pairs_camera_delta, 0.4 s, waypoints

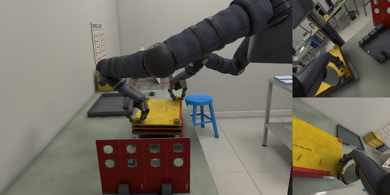R 153 -1 1146, 4 96 28, -88 -10 46, 21, tips 12 28 125, 24 64 125, 7 64 125, -9 43 56, -22 42 51. L -39 81 908, 6 96 29, -99 1 15, 20, tips 17 -29 124, 24 -64 125, 6 -64 125, -10 -43 56, -22 -42 51. Base. Camera 448, -5 -96 -29

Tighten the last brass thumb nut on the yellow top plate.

R: position x=+0 y=+1 z=+0 rotation rx=-1.2 ry=-31.6 rz=-9.8 grip=+10 thumb thumb_x=+2 thumb_y=-5 thumb_z=+0 index index_x=+0 index_y=+6 index_z=+0 middle middle_x=+0 middle_y=+4 middle_z=+0 ring ring_x=-1 ring_y=-2 ring_z=+4 little little_x=+0 little_y=-1 little_z=+3 | L: position x=+1 y=+0 z=+0 rotation rx=-1.8 ry=-31.7 rz=-9.5 grip=+10 thumb thumb_x=-1 thumb_y=+4 thumb_z=+0 index index_x=+0 index_y=-6 index_z=+0 middle middle_x=+0 middle_y=-6 middle_z=+0 ring ring_x=+0 ring_y=+1 ring_z=+4 little little_x=+0 little_y=+1 little_z=+4 | base forward=+0 left=+0 turn_left=+0.0
